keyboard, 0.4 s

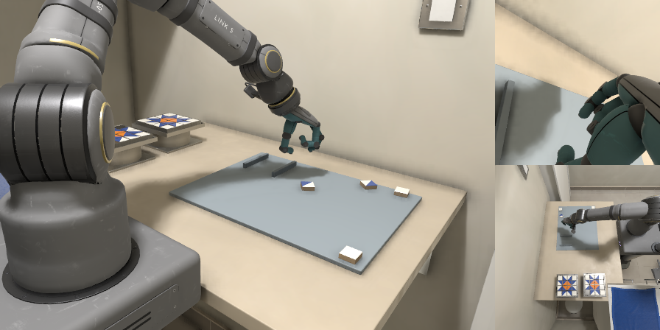R 123 278 789, 0 100 0, 94 0 34, 22, tips 13 15 91, 14 63 92, 5 36 62. Base. Camera 346, 1 36 93, 100 -3 0

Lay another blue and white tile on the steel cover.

> d88 f13 s18 e6 x1
